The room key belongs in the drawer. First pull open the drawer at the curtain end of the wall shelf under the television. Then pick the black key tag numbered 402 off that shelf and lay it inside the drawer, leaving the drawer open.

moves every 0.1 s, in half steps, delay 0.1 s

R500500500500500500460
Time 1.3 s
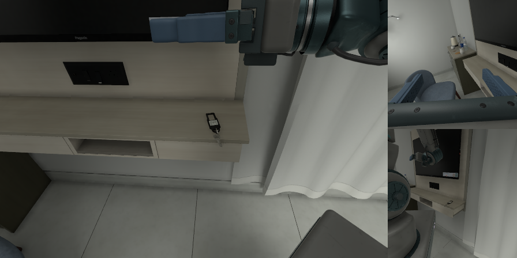C542 R494519318403507523524518596110e571453244

R503508503500500497460
R509522506498498493460
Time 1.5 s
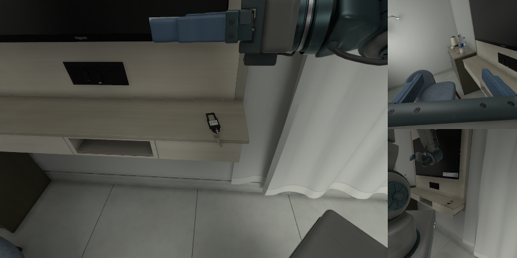C542 R494519318403507523524518596092e571453244

R519548515497494486469
R530574524494492480500
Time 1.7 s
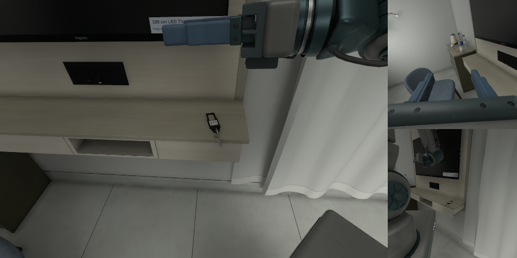C542 R495521318403509522524517596068e571454245

R539596532494492475500
R543608530494490472500
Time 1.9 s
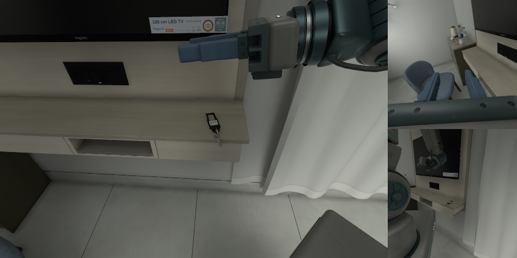C542 R498530321403518519522518596046e570454250

R544610529494490472500
R546612528493490473500
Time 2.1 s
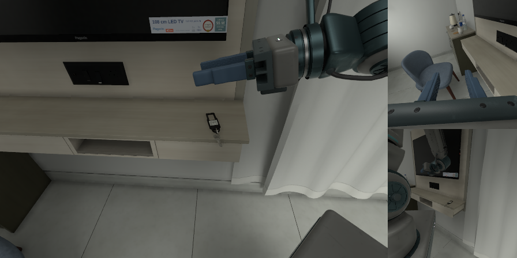C542 R503541324405527515520518596046e569456258

R547610526493492473500
R548612525494494475500
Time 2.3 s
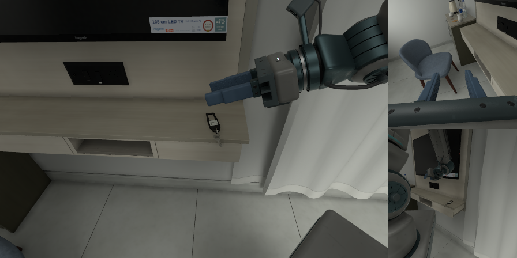C542 R507552327407536511518518597046e568459267

R548610525494496477500e486540581
R547610523494496480500
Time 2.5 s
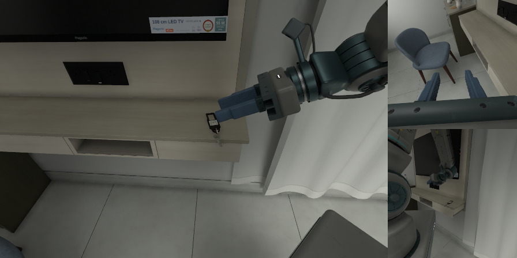C542 R511560329410542509518519597046e567462275

R547608523495496482500
R550606523496496485500
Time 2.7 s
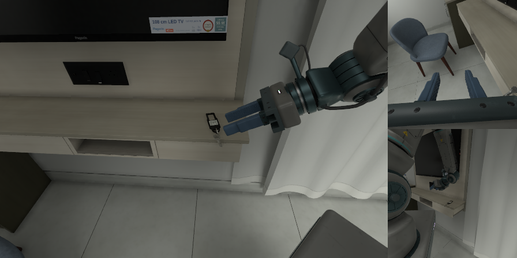C542 R517574332413549506518520596046e566466283

R551604525497496486500
R551606528496498487500e498566579
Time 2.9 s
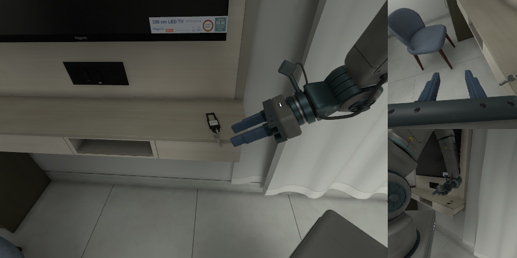C542 R522584334416554504517520596046e566472292

R549604530497498489500
R549602533500498492500
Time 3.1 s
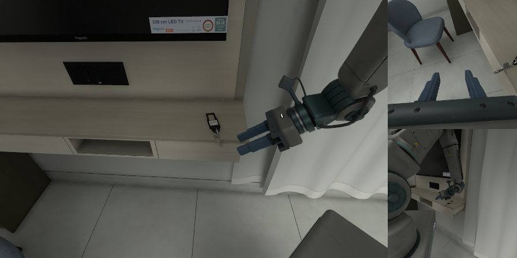C542 R527595337418557503517521596046e566478300

R550600537501498493500
R552598542503500494500
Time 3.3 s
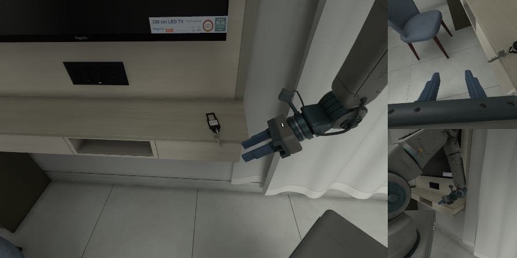C542 R530602340419559502517520596046e567486308

R550596546504500496500e518588559
R549592550506498497500
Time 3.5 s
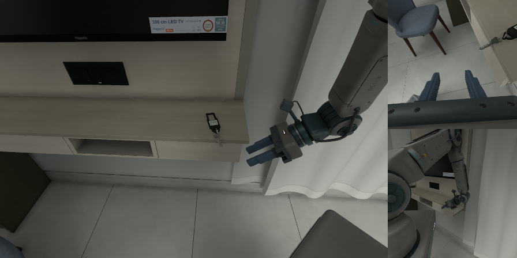C542 R536615345420560502517519597046e569495314

R546590556507498498500
R545588563508498500500
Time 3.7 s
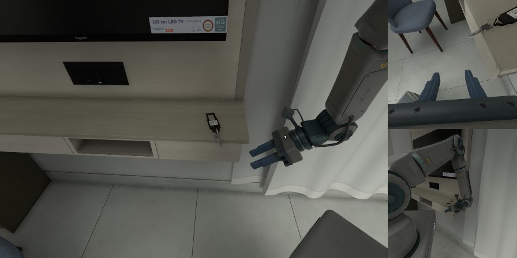C542 R540622349421561502516518597046e571504320

R542586566511496500500
R539582572513494501500e527602532
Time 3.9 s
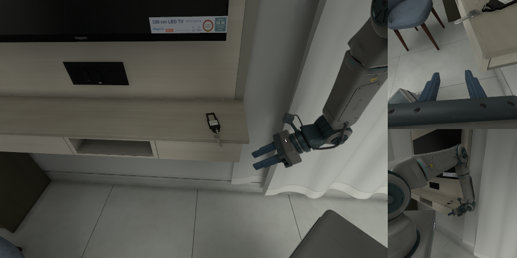C542 R546633356421561503515514598046e574513324

R531576575514494503500e520600525
R522574575516494504500
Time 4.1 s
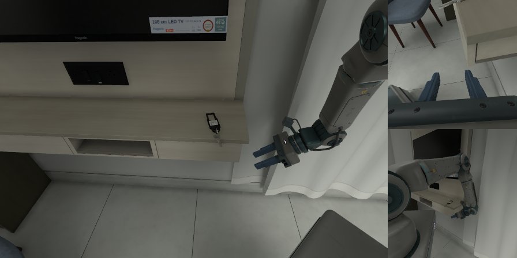C542 R549641364420560504513510599046e577523328

R507560562516494504500
R494542541514496503500
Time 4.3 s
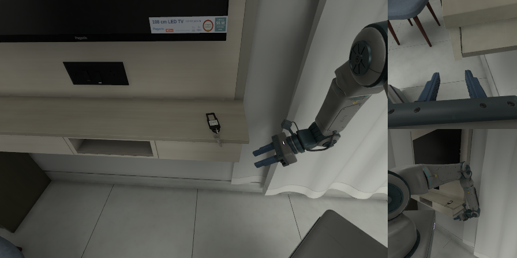C542 R551646369419559505511507599046e580534330

R489520520510498501500
R493508507
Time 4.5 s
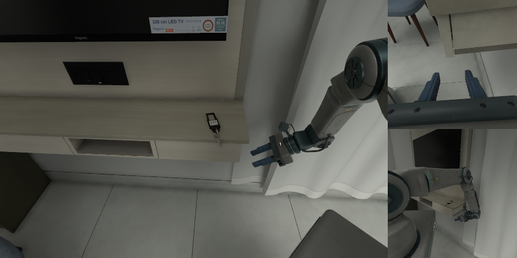C542 R550652375418557506508501600046e581541331

hold
hold
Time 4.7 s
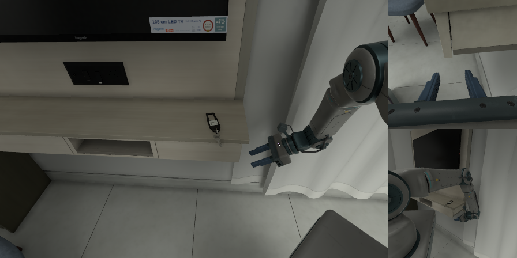C542 R550653375418557507508500600046e581542331

R499498499
R490502499
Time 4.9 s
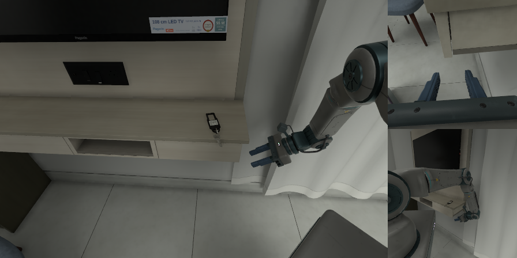C542 R550653375418557507508500600046e581542331

R477508498
R462516496
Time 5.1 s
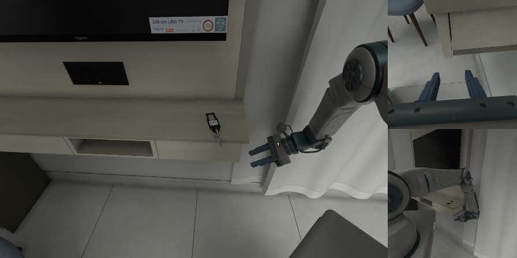C542 R549653375418557507509500600046e581542331

R452518495
R450514496
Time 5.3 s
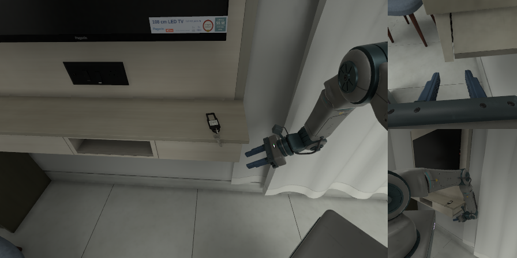C542 R546654375418557507509500600046e579543331

R456506499
R467502502
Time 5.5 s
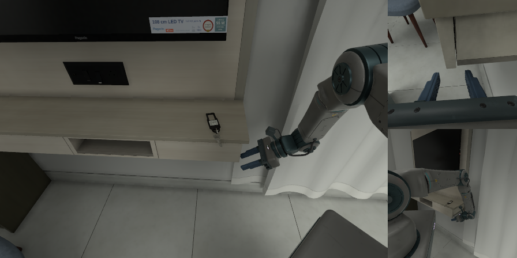C542 R540656374418557507508500600046e577544331

R476500502e483500500
Re484498499
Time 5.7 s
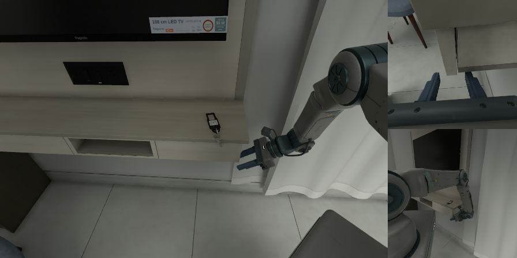C542 R537656374418557507509500600046e575544331

hold
hold
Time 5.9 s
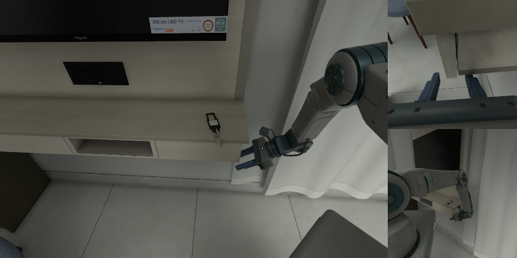C542 R536656374419558507509500600046e573544331

hold
R499498501500500500460
R499498501500500500460
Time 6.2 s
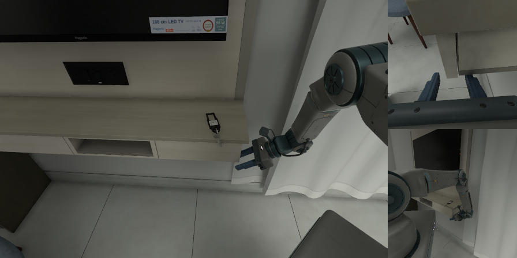C542 R536656374419558507509500600046e573544331

R500498500500500500460
hold
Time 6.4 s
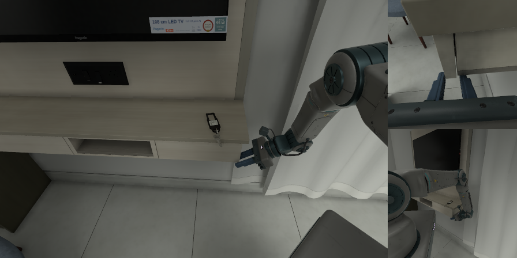C542 R536656374419558507508501600017e573544331

R500498500
R499498496
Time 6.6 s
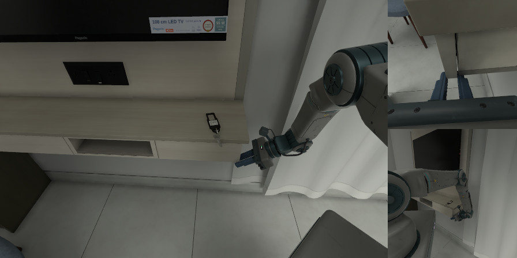C542 R536656374419558507508501600018e573544331

R497498486
R497498469
R495498453
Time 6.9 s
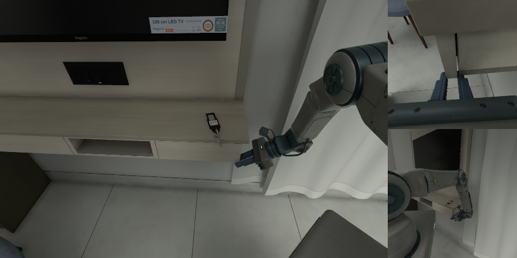C542 R536656374419558507508500600018e573544331

R493498438
R493498432
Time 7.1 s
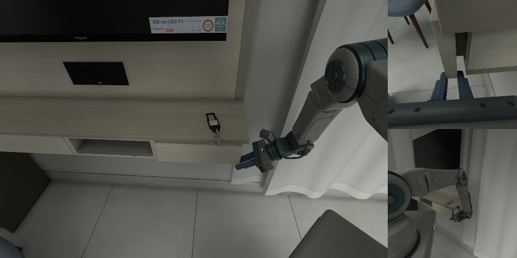C542 R535656370419558507508500600018e573542331

R493498427
R493498424e501482499
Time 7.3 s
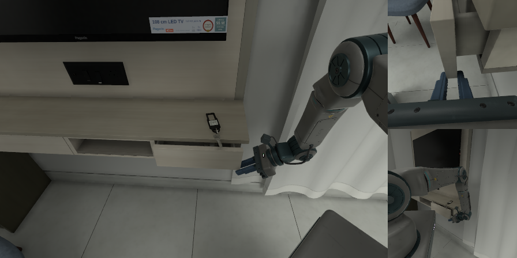C542 R535656364419558507508500600017e574539331

R492498422
R492498422
